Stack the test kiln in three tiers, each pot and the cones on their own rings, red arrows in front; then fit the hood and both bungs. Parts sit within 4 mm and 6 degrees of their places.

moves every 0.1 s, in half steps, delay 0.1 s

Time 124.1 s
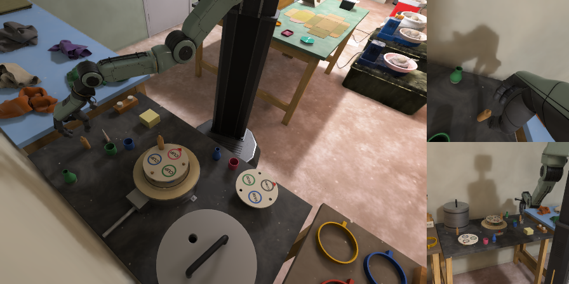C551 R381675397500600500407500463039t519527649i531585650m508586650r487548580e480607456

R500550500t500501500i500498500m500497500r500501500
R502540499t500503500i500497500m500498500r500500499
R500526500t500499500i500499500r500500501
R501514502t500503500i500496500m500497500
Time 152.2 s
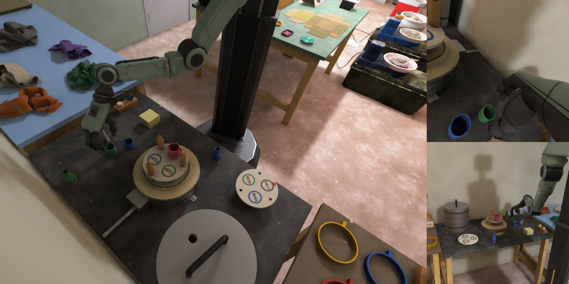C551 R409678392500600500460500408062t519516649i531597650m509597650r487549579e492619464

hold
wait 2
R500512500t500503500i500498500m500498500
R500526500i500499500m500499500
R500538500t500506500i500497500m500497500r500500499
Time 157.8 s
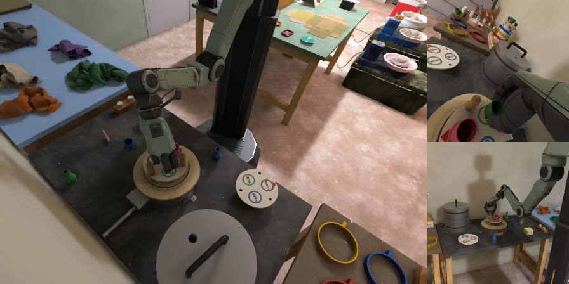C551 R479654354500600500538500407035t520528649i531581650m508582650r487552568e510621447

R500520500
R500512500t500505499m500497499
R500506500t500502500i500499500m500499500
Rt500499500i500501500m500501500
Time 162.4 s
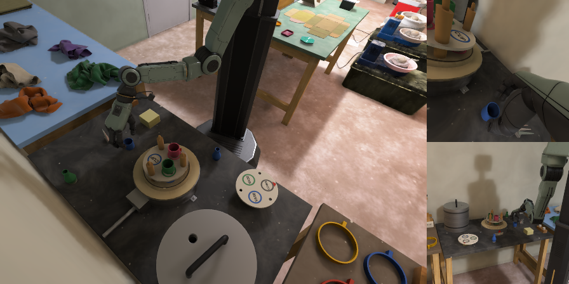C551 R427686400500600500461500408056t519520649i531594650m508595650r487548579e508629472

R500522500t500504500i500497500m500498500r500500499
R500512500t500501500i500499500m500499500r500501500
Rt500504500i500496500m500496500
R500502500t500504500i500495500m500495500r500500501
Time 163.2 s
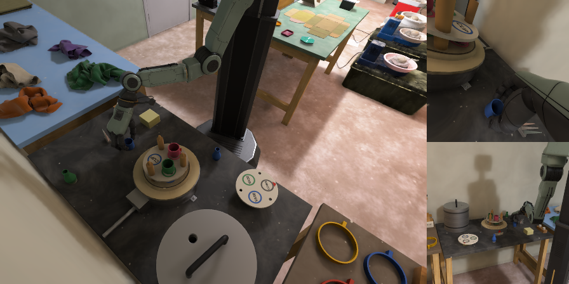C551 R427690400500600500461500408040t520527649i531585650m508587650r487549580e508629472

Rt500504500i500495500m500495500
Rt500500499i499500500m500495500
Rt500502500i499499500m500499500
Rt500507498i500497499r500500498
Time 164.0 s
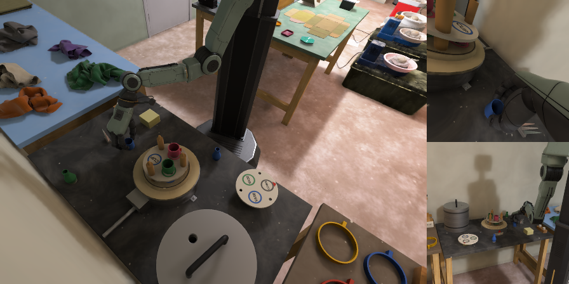C551 R427688400500600500461500408036t519529649i531583650m508584650r487549576e508629472

R508440494500504500500r500500497
R515422487500506500500i499496499r500501497
R525414477500510500500m500497499r500501497
R536416465502514499500t501507499
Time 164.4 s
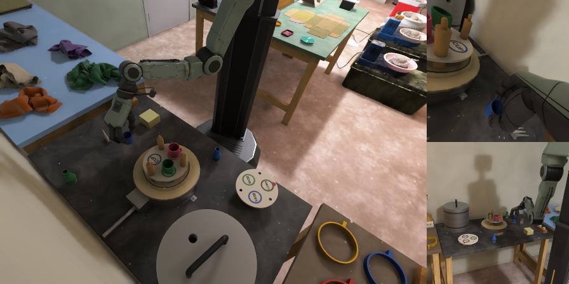C551 R430672397499600500456499410036t519529649i531583650m508583650r487549571e511630472

R547424453502518499500t501508498i499496499r500501498
R553432448500522500500m500497499r500501498
R558438445500522500500r500501498
R558440445500522500500
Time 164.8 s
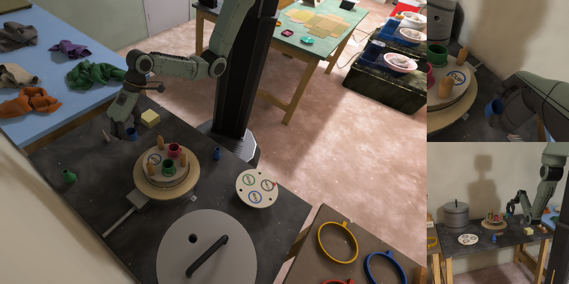C551 R442657386499600500443500418035t520529648i531583650m508583649r487551569e515630467

R558438445500524500500
R558440445500524497500t501507499r500501499
R556444446500522497500
R553456448500520500500
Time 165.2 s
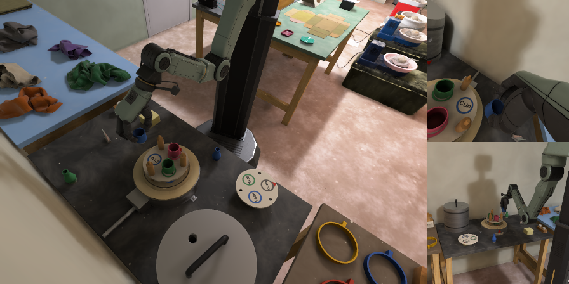C551 R455644374500600500428500430035t520529648i531583650m508583649r487552568e518628458

R544476456500518500500
R536500465500514500500
R525528477500510500500
R516548484
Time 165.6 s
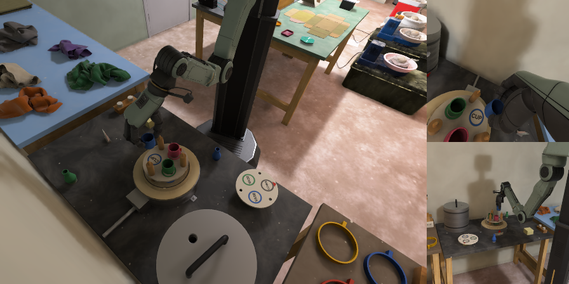C551 R463643366500600500421500439035t520529648i531583650m508583649r487552568e521627453

R508548494500502500500
R503534497
R500518500
hold
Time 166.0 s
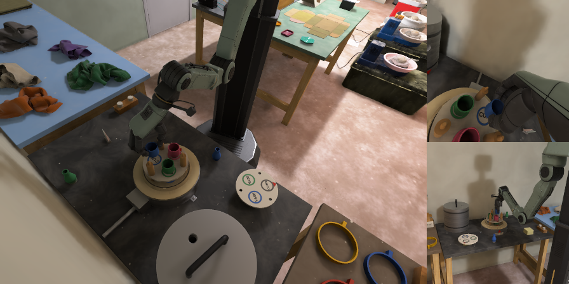C551 R464651365500600500420500440035t520529648i531583650m508583649r487552568e523628455

hold
hold
hold
R503510500
R503522500
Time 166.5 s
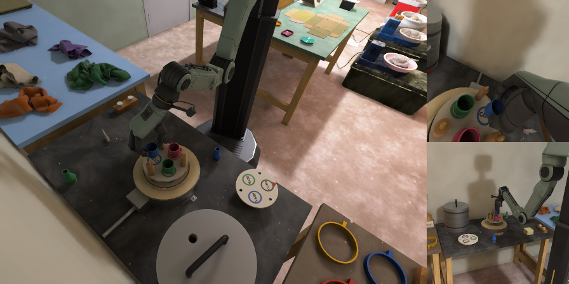C551 R464652365500600500420500440035t520529648i531583650m508583649r487552568e523628456

R503528500
R500526500
R500520500
R500512500t501506499
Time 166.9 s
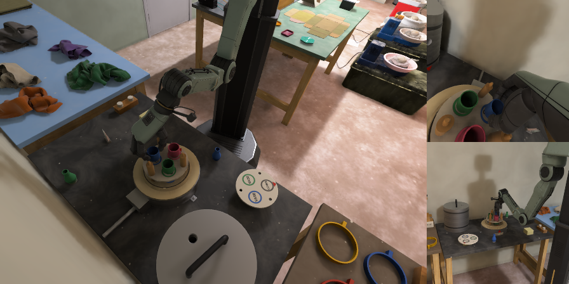C551 R464658365500600500420500440035t520529648i531583650m508583649r487552568e524629457

R500506500t500502500i500499500m500499500
Rt500499500i500501500m500501500
R500500500
Rt500499500i500501500m500501500
Ri500501500m500501500
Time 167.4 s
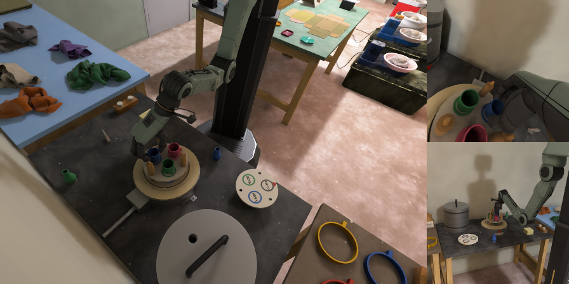C551 R464658365500600500420500440038t520527649i531584650m508584649r487552568e524629458

Rt500497500i500503500m500503500
Rt500494500i500507500m500507500r500499503
Rt500493500m500507500r500499506
Ri500504500r500499506
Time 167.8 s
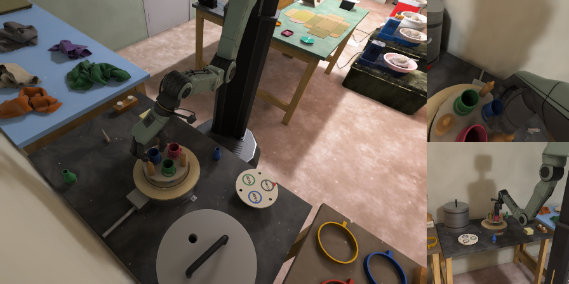C551 R464658365500600500420500440048t520523649i531590650m508590650r487551569e524629458

Ri500502500r500499506
R500498500r500498505
R501484502r500498505
R501464502499502498500
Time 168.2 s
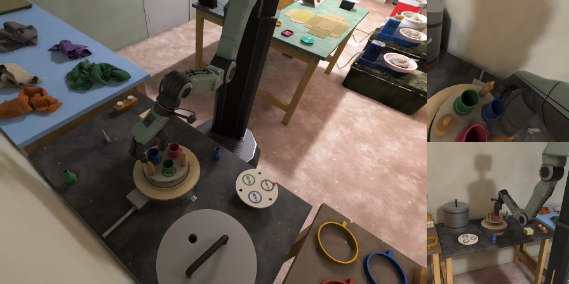C551 R464658365500600500420500440054t520520649i531592650m508592650r487549577e524629457

R507440502499504496500
R516424507501506494500
R529428513498512491500
R539444519496518485500
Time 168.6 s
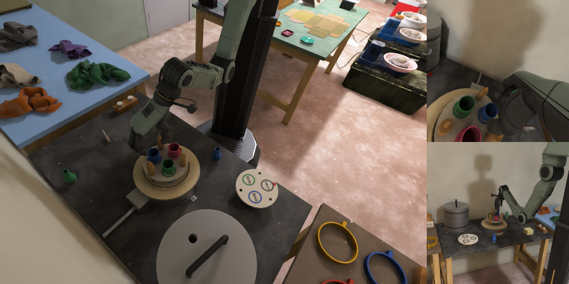C551 R467644366503600499418502443054t520519649i531593650m508593650r487548580e523628454

R552468525495522481500
R560488529495526478500
R564508530497528477500
R564520530494528477500
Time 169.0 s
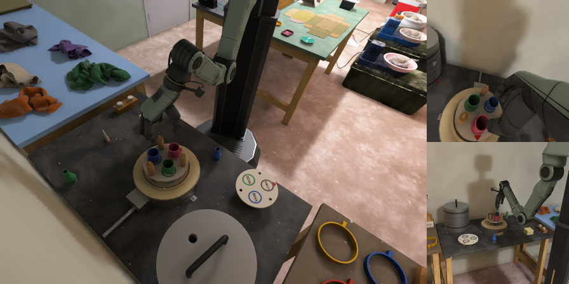C551 R479638371516598492410511459054t520519649i531593650m508593650r487548580e526629456

R565530532494528477500
R565532532494528477500
R564532530494528477500
R564534530494526477500
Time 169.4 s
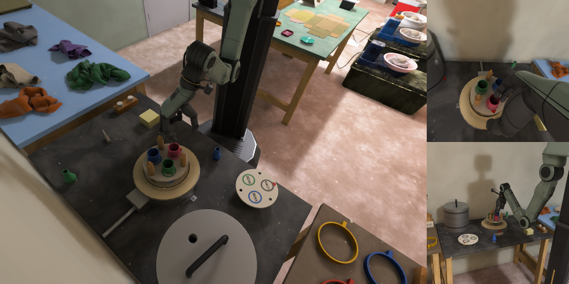C551 R494644378530594481406526478054t520519649i531593650m508593650r487548580e532633466

R564534530494526477500
R562534532494526477500
R562534532495526478500
R561536530495526478500
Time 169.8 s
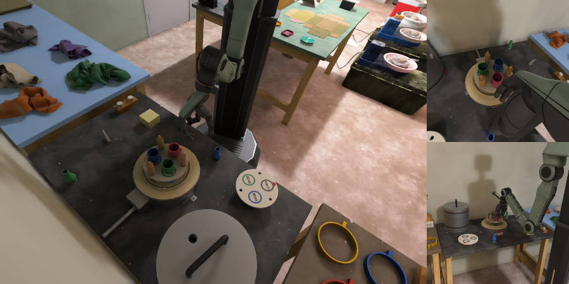C551 R509652384540586469409541496054t520519649i531593650m508593650r487548580e538636478

R554540525495522481500
R541544521496518485500
R523540512498510491500
R509532505499504496500
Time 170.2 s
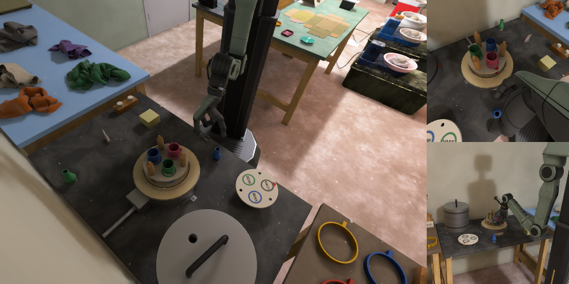C551 R520660389545579459415552508054t520519649i531593650m508593650r487548580e542637489

R501518502
hold
hold
hold
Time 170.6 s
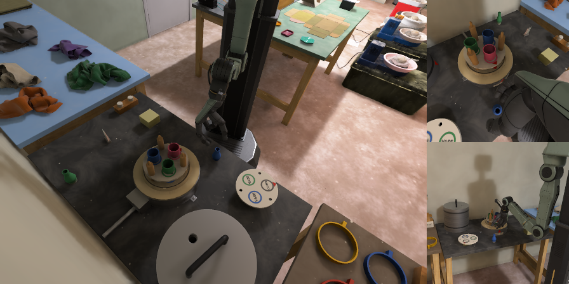C551 R520664389546579458416553509054t520519649i531593650m508593650r487548580e543637490

B497500499
B487500495
B474500491
R502496506 B463500486
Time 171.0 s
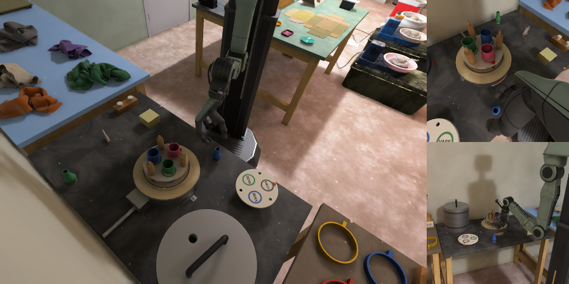C551 R520664394545579458416553510054t520519649i531593650m508593650r487548580e544637496

B454501483
R501498502500500500500 B450501481
R500500500 B450501483
B454501484
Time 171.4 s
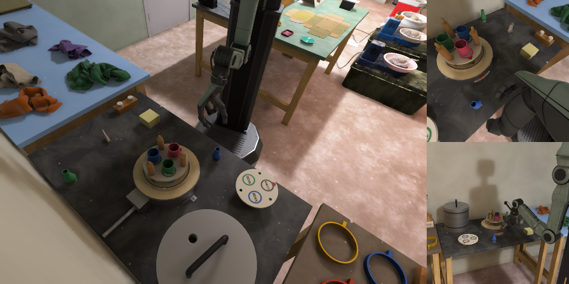C551 R521663417543579456417553514054t520519649i531593650m508593650r487548580e550637516

B461501486
B472500491
B485500496
hold
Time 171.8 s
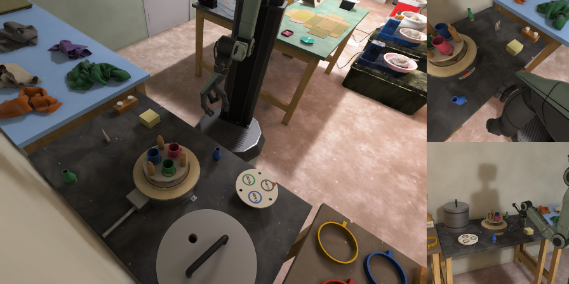C551 R523663431541579454417553517054t520519649i531593650m508593650r487548580e555637528

hold
hold
hold
hold
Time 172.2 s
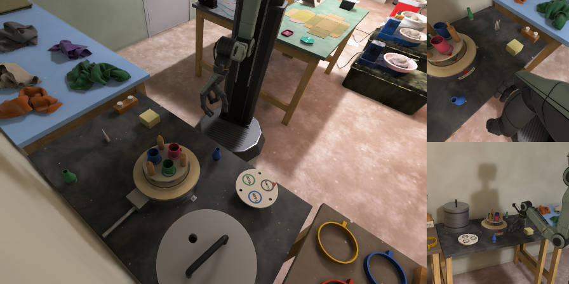C551 R522664430541579455417553517054t520519649i531593650m508593650r487548580e555637528

R500484500t500504500i500497500m500497500
R501468496499502499500t500507500i500493500m500493500
R507458487499506496500t500510500i500490500m500491500
R514458480499508493500t500511500i500490500m500490500
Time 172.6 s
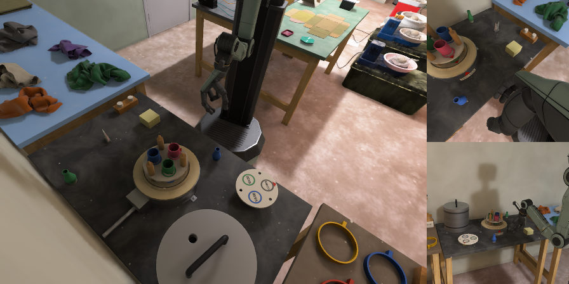C551 R523658429541578453418555519041t520526649i531586650m508586650r487548580e554637525

R523474469494514489500t500503500i500497500m500497500
R531496457493520484500t500503499i500498499m500498499r500500499
R535514450493524482500t500499500i500499500m500499500r500500501
R537524446491526480500t500503500i500496500m500496500r500500501
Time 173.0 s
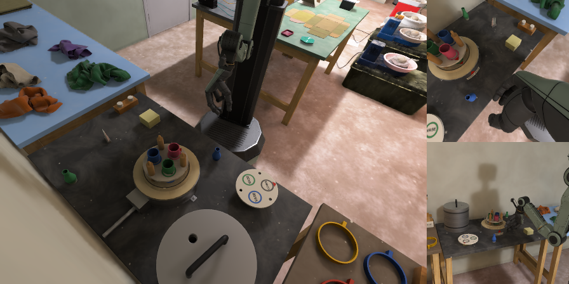C551 R530655420542571443428564527030t520532648i531581649m508581649r487548579e552637519

R538528445491526480500
R539530446490526479500t500504500i500497500m500497500
R539532446490526479500i500499500m500499500r500500499
R539532446491526480500t499500500
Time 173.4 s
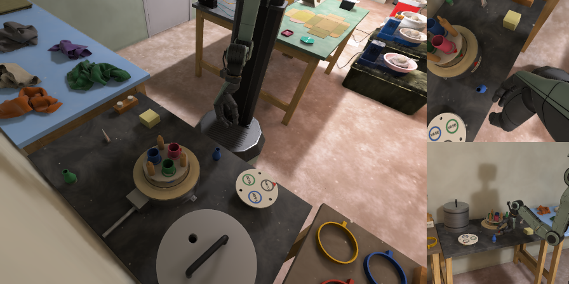C551 R538662407539560430446576535023t520535648i531577650m508577649r487548580e553636516

R539532446491526480500t499500500
R539532446490526479500t500504499i500498500m500498500r500500499
R539530446490526479500t500501500i500501500m500501500r500500501
R539530446491526480500t501504500i500499500m500499500r500500499
